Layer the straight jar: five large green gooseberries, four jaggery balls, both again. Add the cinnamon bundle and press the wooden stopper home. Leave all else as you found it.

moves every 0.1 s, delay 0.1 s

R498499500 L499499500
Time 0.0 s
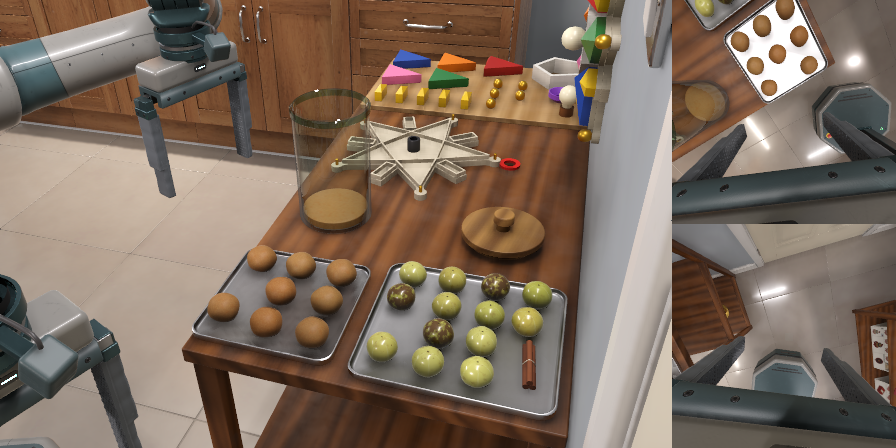C535 R437621332500600500433500426128e358565301 L448618459500600500433500426128e429588532

L499496500
L499492500
Re502501503 L498489500e500490500
L498488500e500489499
L498488499e500488500
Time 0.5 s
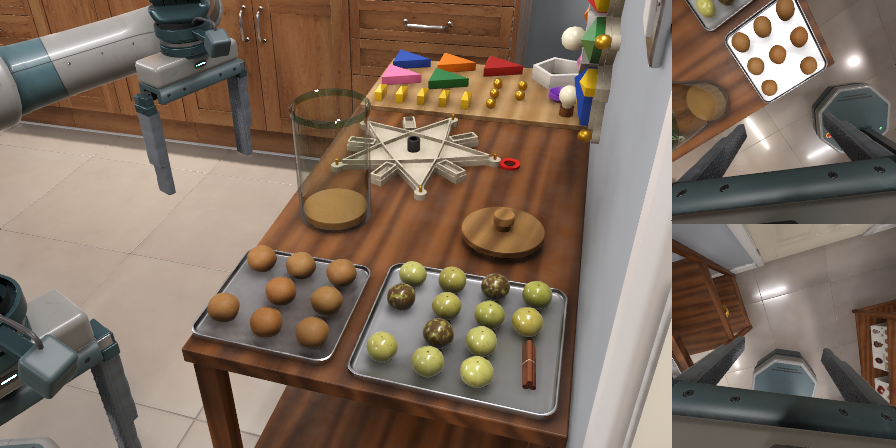C535 R437621332500600500433500426128e358565301 L448616459500600500433500426128e429587532

L498488498e502490498
L499491498e502494498
Le500497499
R499499500
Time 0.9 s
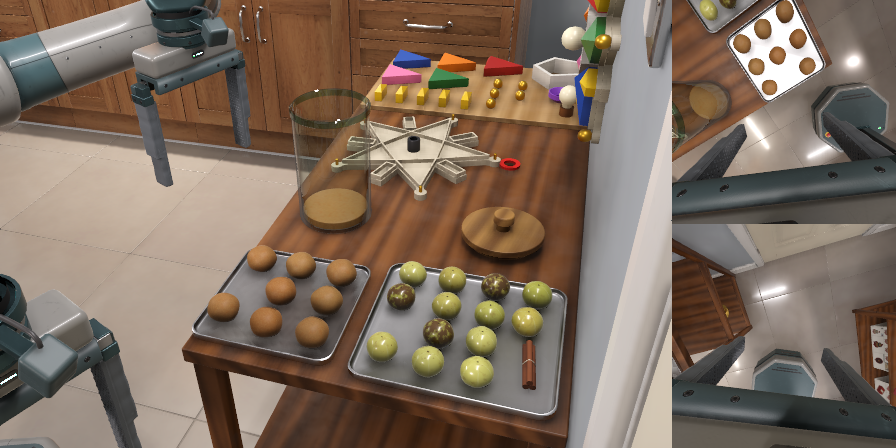C535 R437621332500600500433500426128e358565301 L448613458500600500433500426128e430584531

L498498500
hold
hold
hold
hold
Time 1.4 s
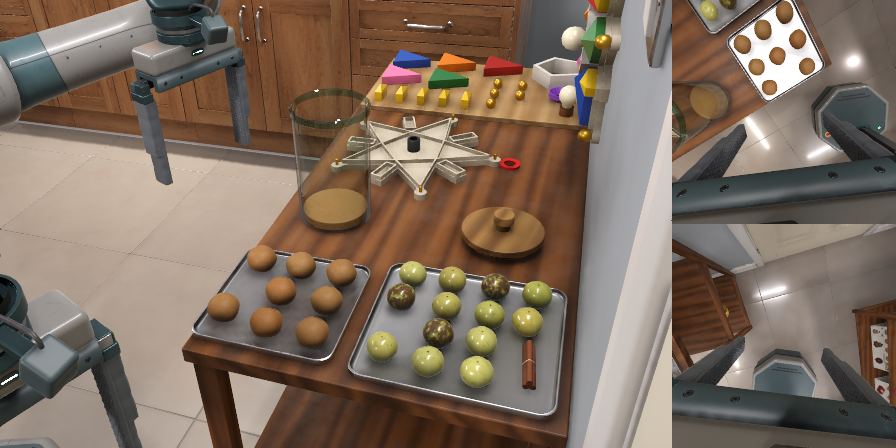C535 R437621332500600500433500426128e358565301 L448613458500600500433500426128e430584531

hold
L497499500499500500500
L497498500
hold
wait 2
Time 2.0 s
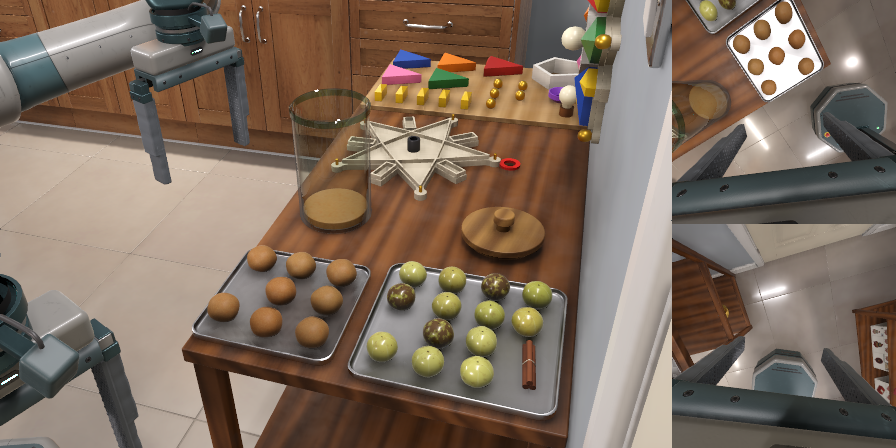C535 R437621332500600500433500426128e358565301 L448612458500600499433499426128e429584532

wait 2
B500502500
B500504500
B501505500
B501506500
B501508500
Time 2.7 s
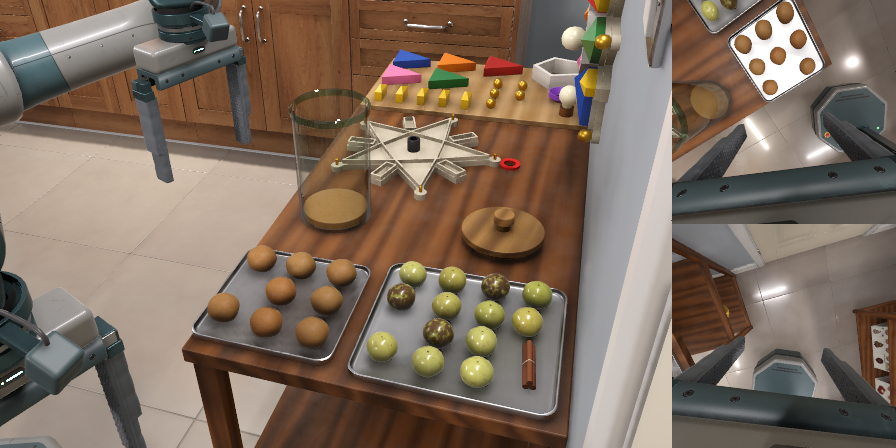C535 R438621333500600500433500426128e360565302 L449612460500600499433499426128e431584533

B500509500
B500509500
B501509500
B501510500
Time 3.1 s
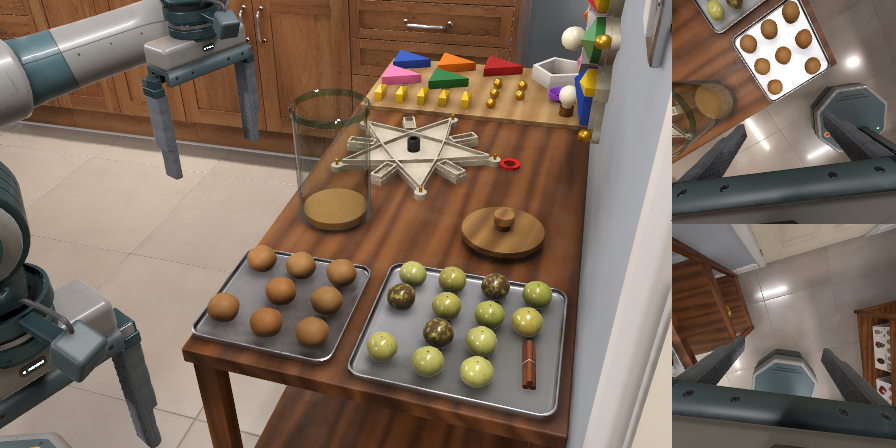C535 R441621336500600500433500426128e363565305 L451612462500600499433499426128e433584536

B501510500
B501511500
B501511500
B501510500
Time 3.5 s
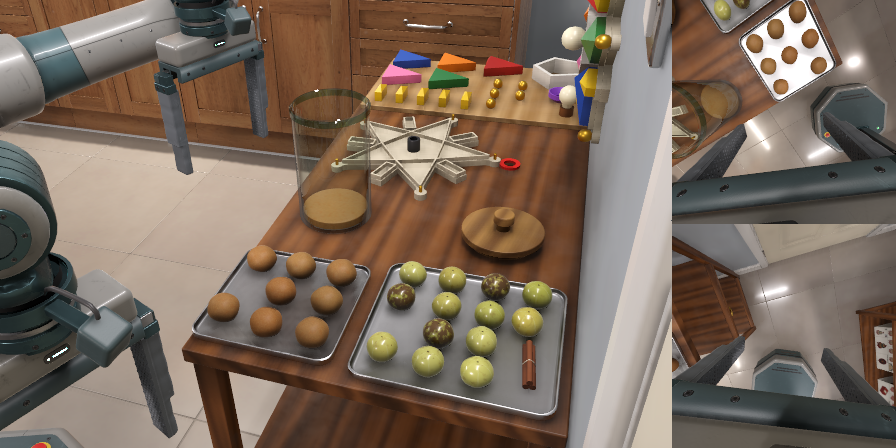C535 R444621338500600500433500426128e366565308 L455612465500600499433499426128e437584539

B501509501
B501509501
B500508500
B500507500
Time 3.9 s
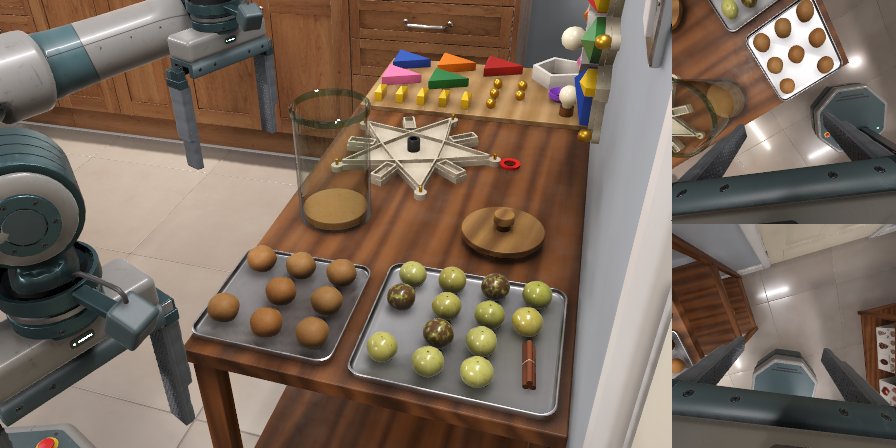C535 R447621341500600500433500426128e369565311 L458612468500600499433499426128e440584542

B500506500
B501505500
B501504500
hold
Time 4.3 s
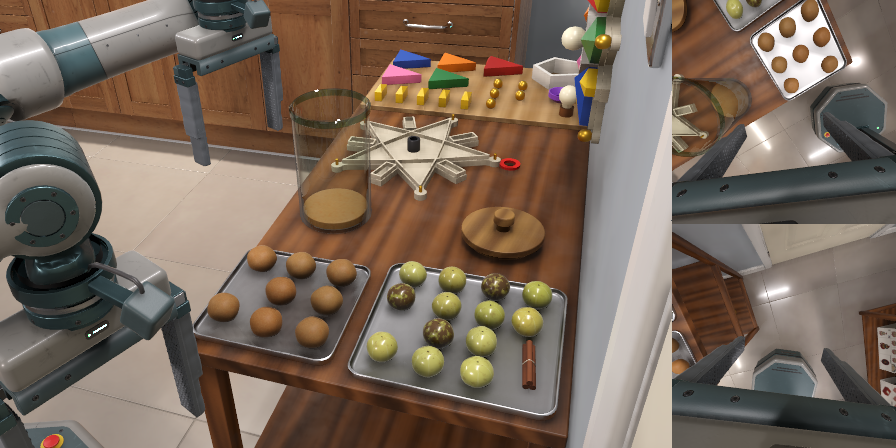C535 R449621343500600500433500426128e370565312 L459612470500600499433499426128e441584543

hold
B500500500
B500501500
hold
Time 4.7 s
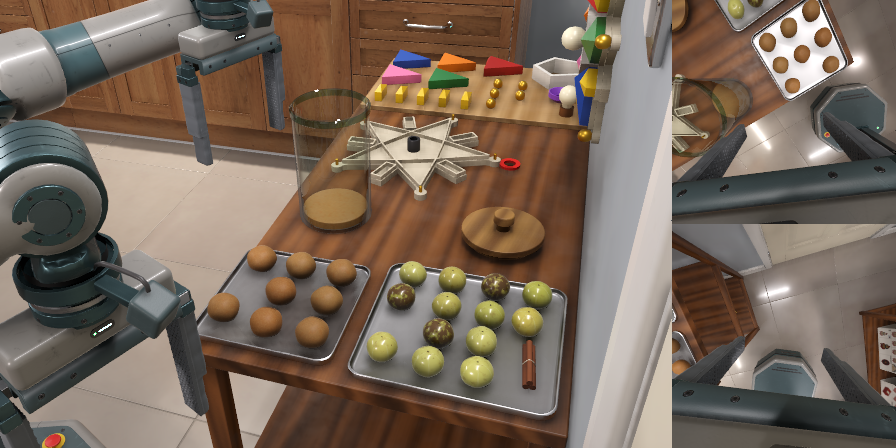C535 R449621343500600500433500426128e371565312 L460612470500600499433499426128e441584543

B500502500
B500503500
hold
B500503500
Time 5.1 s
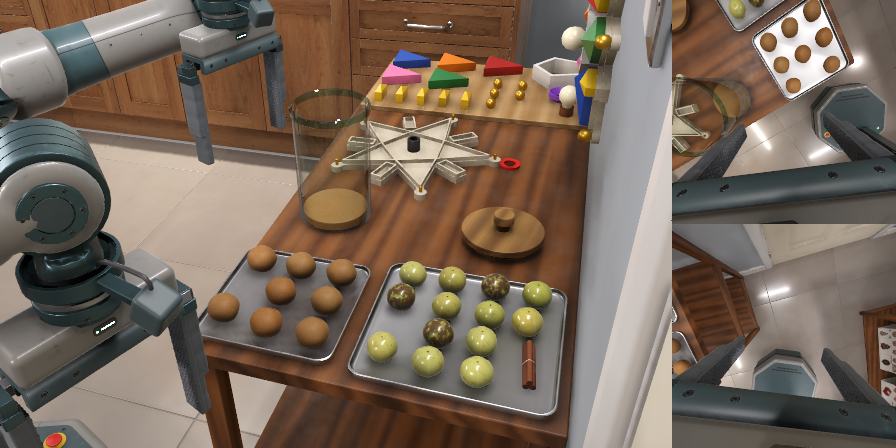C535 R450621344500600500433500426128e371565313 L460612471500600499433499426128e442584544

B500503500
B500504500
B500504500
B501505500
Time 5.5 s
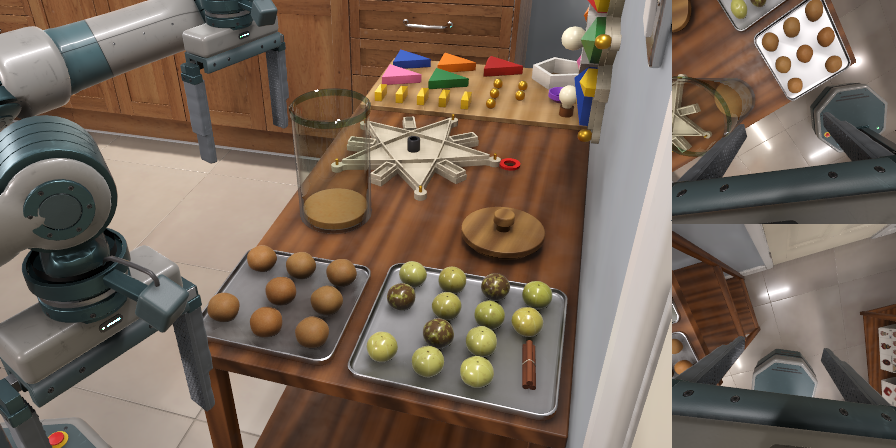C535 R451621345500600500433500426128e372565314 L461612472500600499433499426128e443584545

B501505500
B501505500
B500505500
B500505500
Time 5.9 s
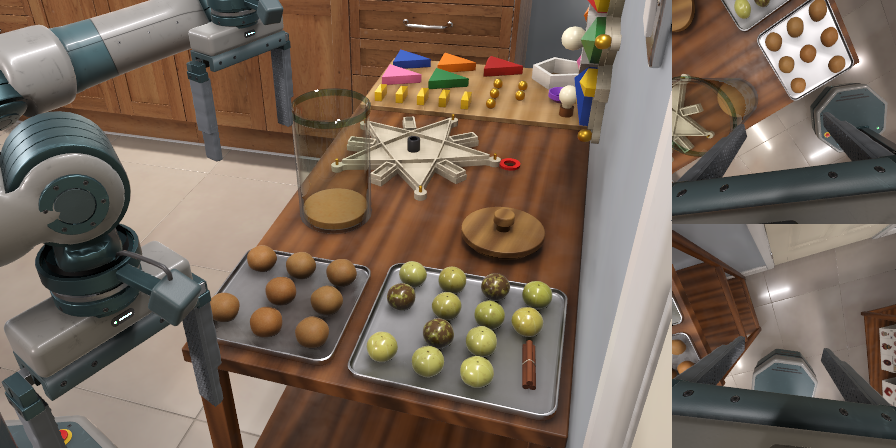C535 R453621346500600500433500426128e374565316 L463613473500600499433499426128e445584547

B500505500
B501505500
B501506500
B500506500
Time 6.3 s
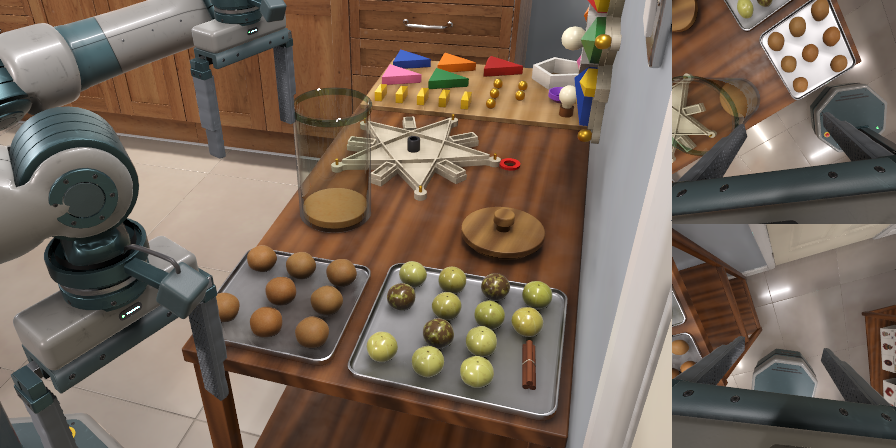C535 R454621348500600500433500426128e376565317 L464612474500600499433499426127e447584548

B500506500
B500505500
B501505500
B501505500
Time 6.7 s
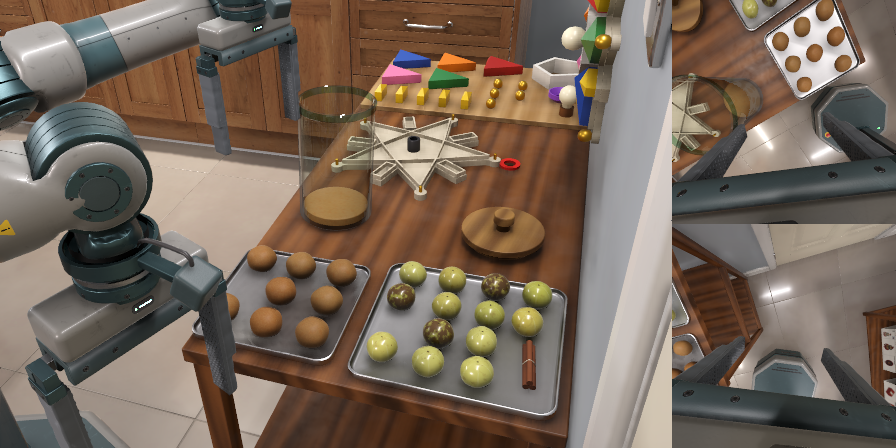C535 R456621350500600500433500426128e377565319 L466612476500600500433500425127e448584549

B501505500
B500505500
B500504500
B500504500
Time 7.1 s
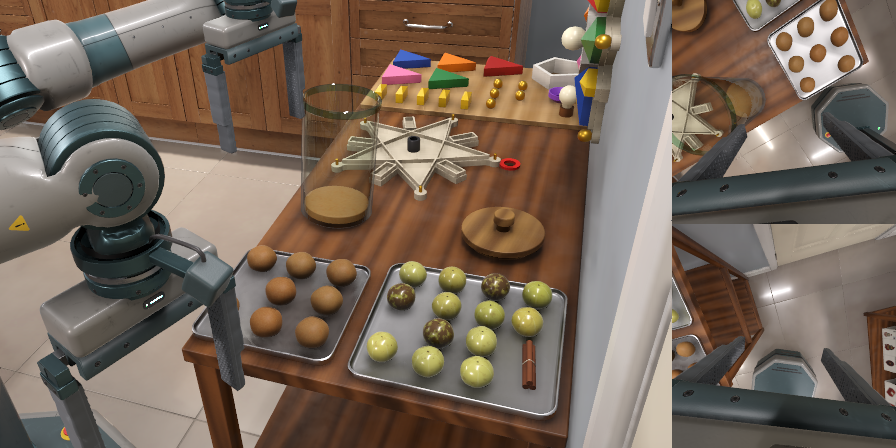C535 R457621351500600500433500426128e379565321 L467612477501600500433500425127e450584551

B500504501
hold
B500502500
B501503500
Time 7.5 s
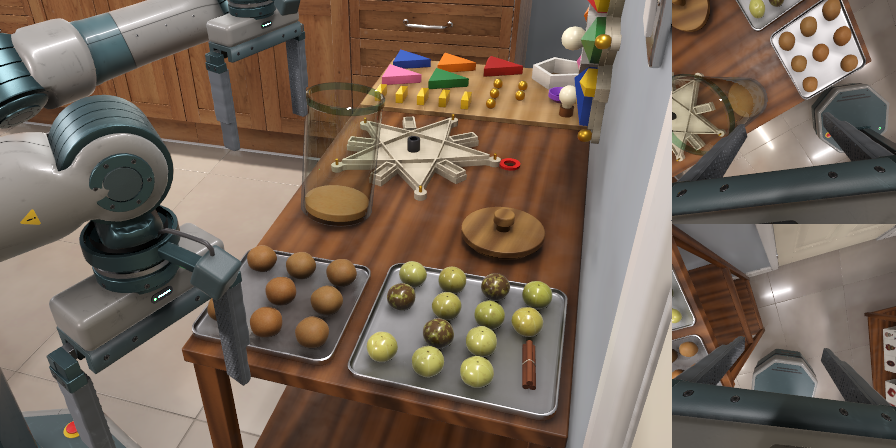C535 R458621352500600500433500426128e380565322 L468612479501600500433500425127e451584552

hold
B500502500
hold
hold
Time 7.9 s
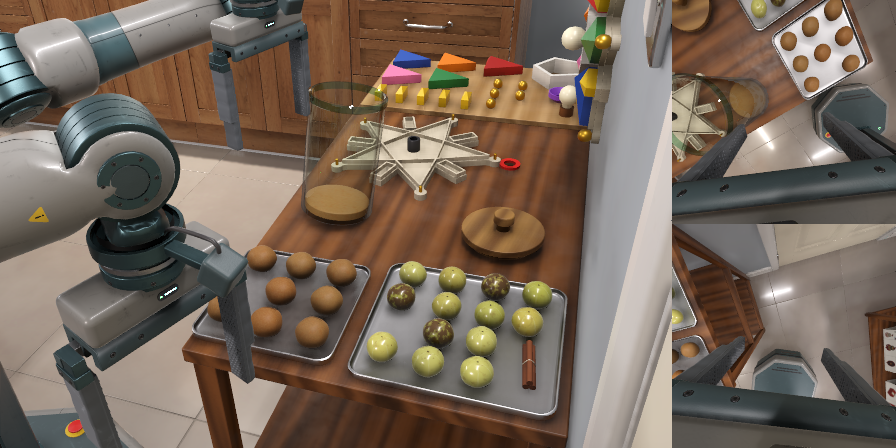C535 R459621353500600500433500426128e381565322 L469612479501600500433500425127e451584552

hold
hold
L498500499500500500492
L497500498500500500484
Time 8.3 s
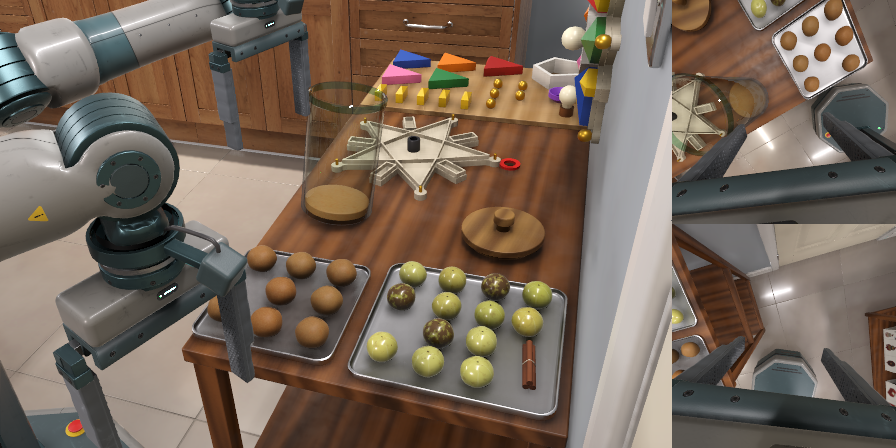C535 R459621353500600500433500426128e381565322 L469612479500600500433500425122e451584552

L496500497
L496499497500500500491
L496499497
L496499497500500499492
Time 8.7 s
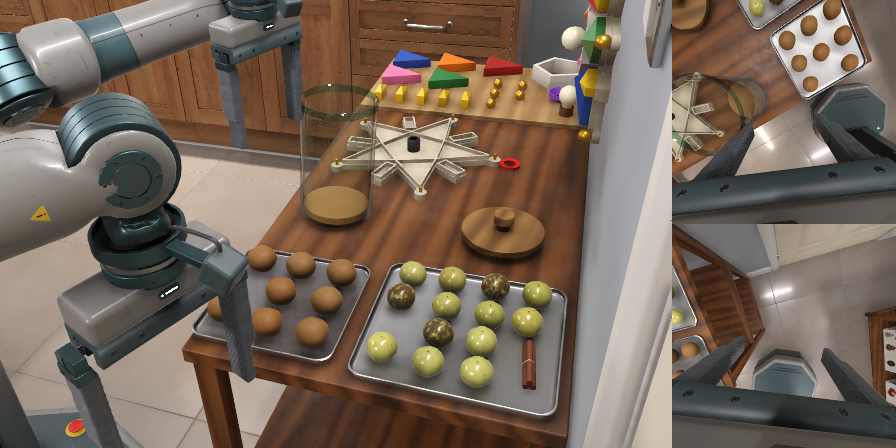C535 R459621353500600500433500426128e380565322 L468612478500600500433500425102e452583552

L496500496
L497500496500500499492
L497500497
L497500497500500500492
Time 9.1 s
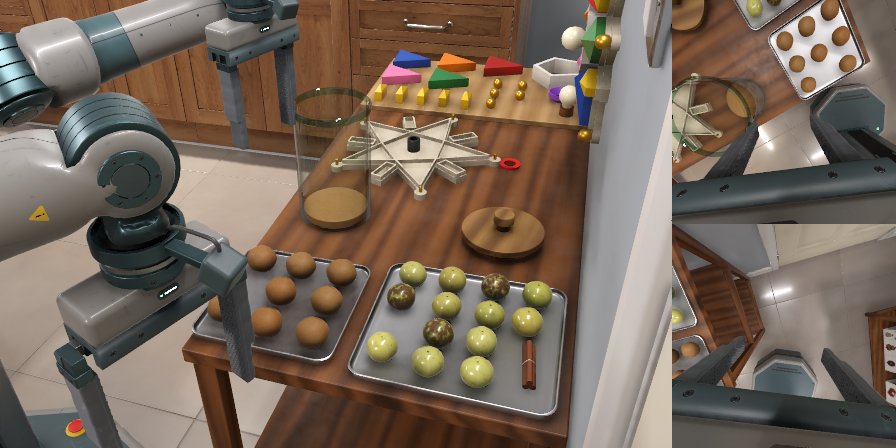C535 R459621353500600500433500426128e380565322 L467613477500600500433500425086e452583552

L496499497
L495500497500500500491
L495500497
L495500497500500500492
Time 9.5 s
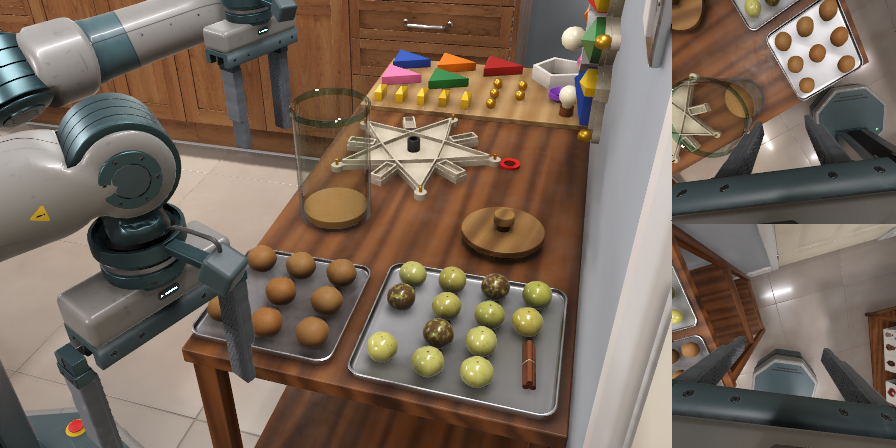C535 R459621353500600500433500426128e380565322 L466613476500600500434500425069e452583551

L496500496
L496500496
hold
hold
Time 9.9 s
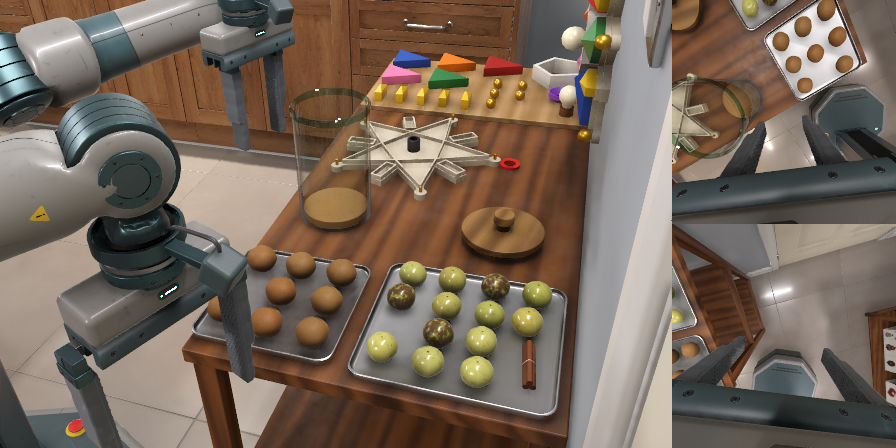C535 R459621353500600500433500426128e380565322 L466613475500600500434500425061e453582551

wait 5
L498499500
hold
hold
hold
L498500500
hold
hold
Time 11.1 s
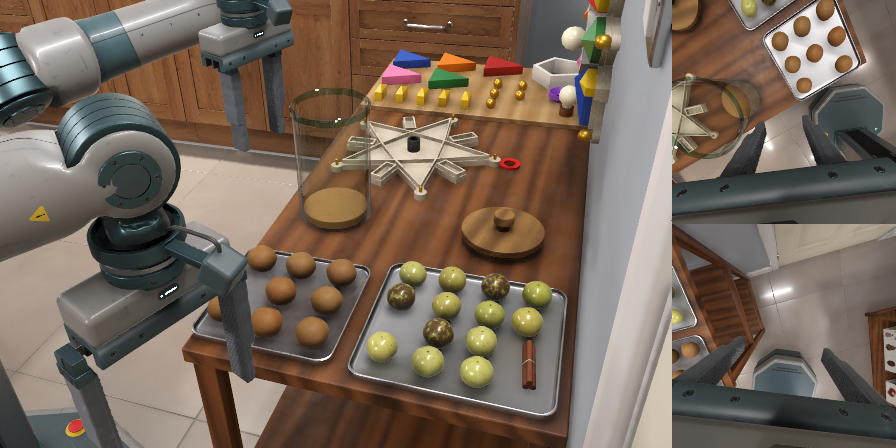C535 R459621353500600500433500426128e380565322 L465614475500600500434500425061e453582551

L498500500
L498500500499500500500
L498501500
L498501499499501501500
L498501499
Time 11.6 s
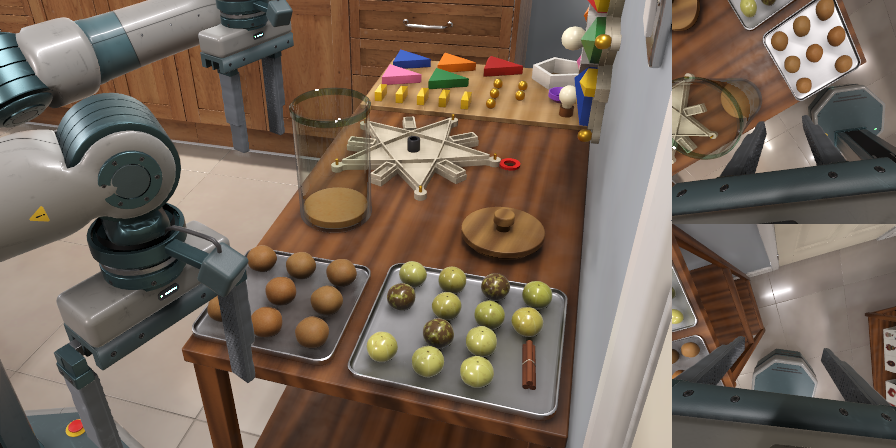C535 R459621353500600500433500426128e380565322 L465614475500600499434499425061e452583552

L497501499
L497501499499500500500e500503501
L497501499499500500500e499503501
L497501499499500501500e499503501
